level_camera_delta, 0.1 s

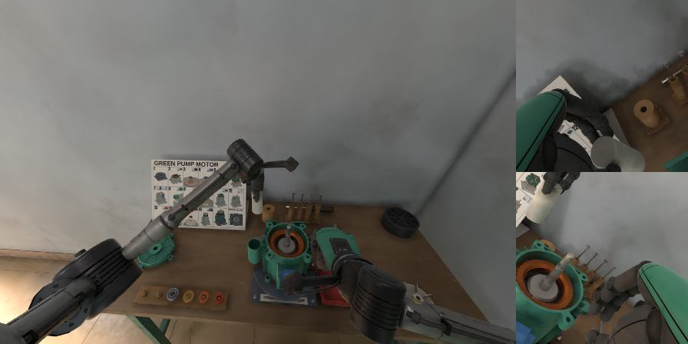R 146 424 261, 4 95 30, 6 -30 95, 15, tips 15 32 125, 24 61 126, 6 62 126, -10 40 66, -22 39 59. L -3 395 455, 1 100 2, -7 2 -100, 27, tips 15 -25 124, 24 -66 125, 6 -67 125, -10 -42 56, -22 -42 51. Base. Camera 690, 0 57 82, 100 0 0

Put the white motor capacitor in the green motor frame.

R500500500500500500501t500500500i500500500m500501500r500500499l500500500 L494500445499500500485t502479493i498511497m500511496r500500500l500500500 B500500500
